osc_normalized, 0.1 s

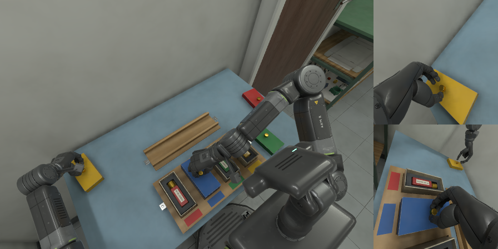R 365 55 880, -4 0 -100, 50 87 -2, 12, tips 15 31 125, 24 58 126, 6 58 125, -10 41 60, -22 40 54. L 677 444 863, 0 0 -100, -94 34 0, 28, tips 15 -25 124, 24 -68 125, 6 -68 125, -10 -40 66, -21 -39 60. Base. Camera 206 227 1586, 45 -31 -84, -58 -81 -1

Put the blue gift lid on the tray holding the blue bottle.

[0.001, 0.001, -0.014, 0.000, 0.000, 0.000, 1.00, 0.000, 0.000, 0.000, 0.000, 0.000, 0.000, 0.000, 0.000, 0.000, 0.000, 0.000, 0.000, 0.000, 0.000, 0.000, 0.000, 0.000, 0.000, 0.000, 0.000, 0.000, 0.42, 0.000, 0.000, 0.000, 0.000, 0.000, 0.000, 0.000, 0.000, 0.000, 0.000, 0.000, 0.000, 0.000, 0.000, 0.000, 0.000, 0.000, 0.000]
